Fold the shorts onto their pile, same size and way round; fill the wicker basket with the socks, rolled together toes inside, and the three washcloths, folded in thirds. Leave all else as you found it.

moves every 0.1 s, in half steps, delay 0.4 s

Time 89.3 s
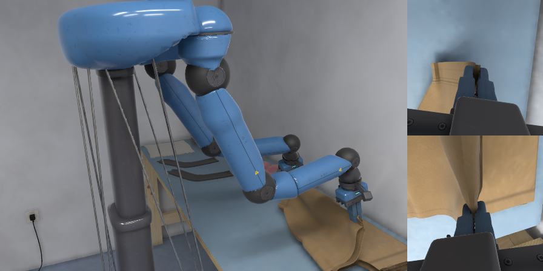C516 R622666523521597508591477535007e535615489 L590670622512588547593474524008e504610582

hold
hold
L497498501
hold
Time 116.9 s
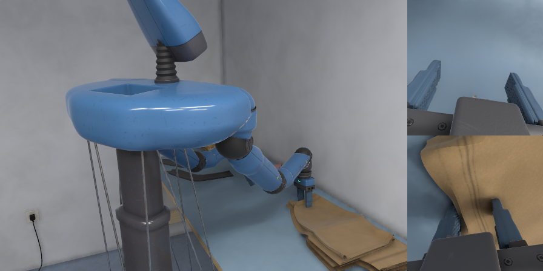C516 R606702624504599490535489407047e558645564 L560689663540583460429500429093e482645628

R503504490494500499496
R503504490494500499500
R502504492494500499500
hold
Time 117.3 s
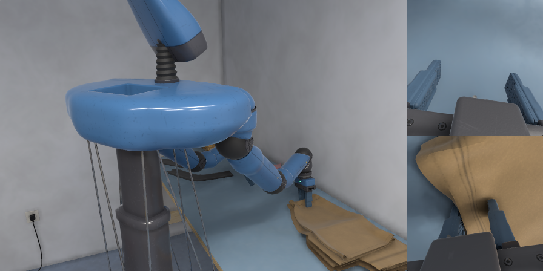C516 R607702622505599488535487407036e558645564 L560689663540583460429500429093e482645628

hold
R502506492498500499495
R503506490497500498490
R504506489
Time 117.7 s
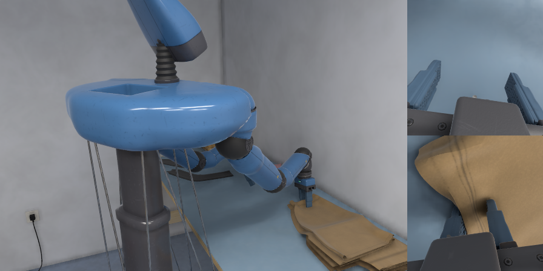C516 R607702622506599485535484408033e558644565 L560689663540583460429500429093e482645628

R503506490496500500493
R503506490
R502506492500500500493
R502508492500500500500
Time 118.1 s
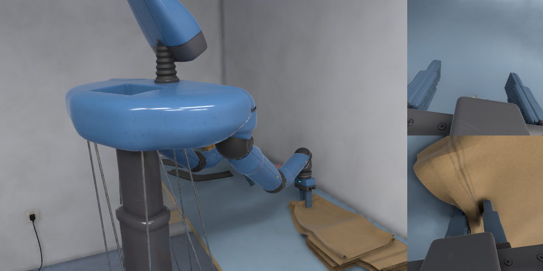C516 R607702621506598484535483408024e558644565 L560688663540583460429500429093e482645628

R502508492500500500493
R503506490499500502493
R503508490499500502495
R502508492500500500495
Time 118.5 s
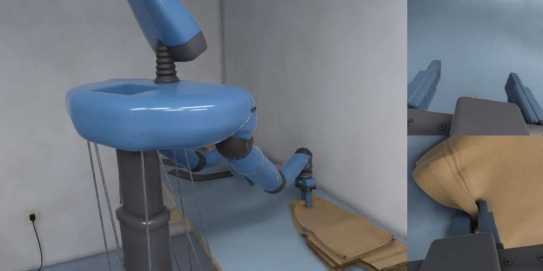C516 R608702619507598483535482408013e558645564 L560688663540583460429500429093e482645628

hold
hold
hold
hold
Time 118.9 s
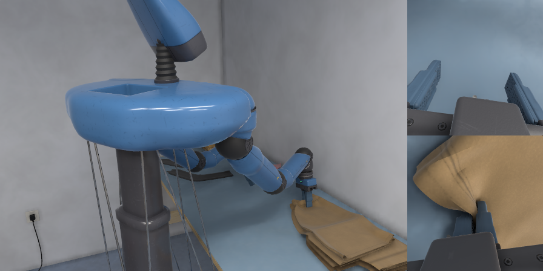C516 R608702619507598483535481408009e558645564 L559688663540583460429500429093e482645628

hold
R501500494
R502490492
R503482490
R504472489502500501500
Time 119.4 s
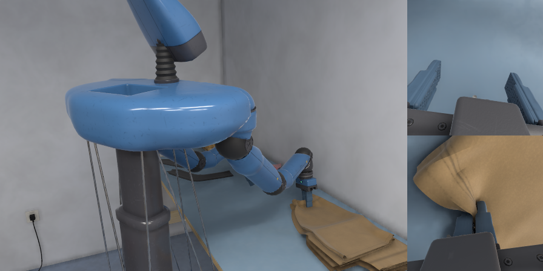C516 R608701618507598483535481408008e558646563 L559688663540583460429500429093e482645628

R507464483504500500500
R509462477506500497500
R511460469507500492500
R513460466508500491500
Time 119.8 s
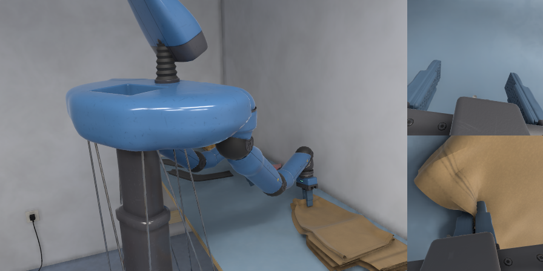C516 R609699617507598483535481408007e558647562 L560689663540583460429500429093e482645628

R512466468509500493500
R508474475508500495500
R505486487
hold
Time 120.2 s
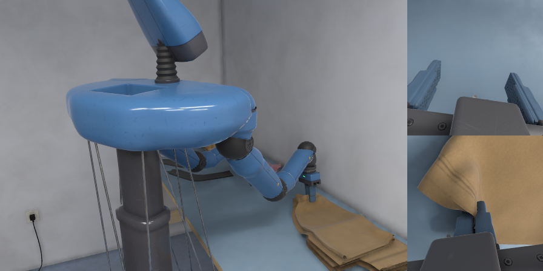C516 R610691612509599487534485407007e557651558 L560689663540583460429500429093e482645628

R500498500
hold
hold
R500492500e500492500 L498492499e500492500
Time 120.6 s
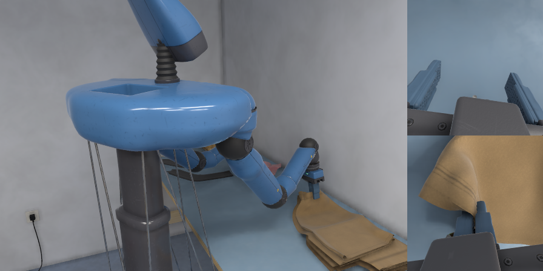C516 R612686607513599493534489407007e557654553 L560688663540583460429500429093e482645628

R500478500e500478500 L498478499e500478500
R500462500e500464500 L500462500e500464500
R498450499e500458500 L500452500e502458501
R498446499e501456503 L498446499e502458501
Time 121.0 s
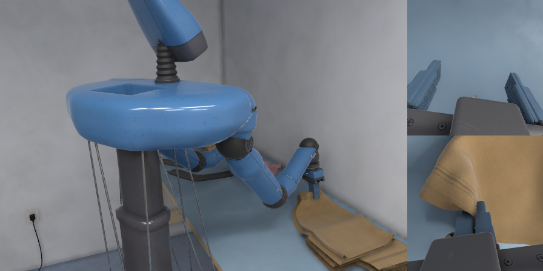C516 R612686607513599492534488407007e557654554 L560689663540583460429500429093e482645628

R500452500e499458502 L498452499e500458500
R500456500e500458500 L500458500e500458500
R500460500e498460499 L500462500e500458500
R500460500e498460499 L500460500e500458500
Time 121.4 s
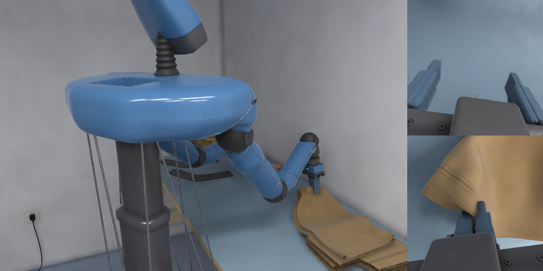C516 R612678607513599492534488407007e557647554 L560681663540583460429500429093e482638628

R498460499e498460499 L500458500e500458500
R498458499e498460499 L500458500e500458500
R500462500e498460499 L499464497e500460500
R500474500e497466498 L498474499e498464499
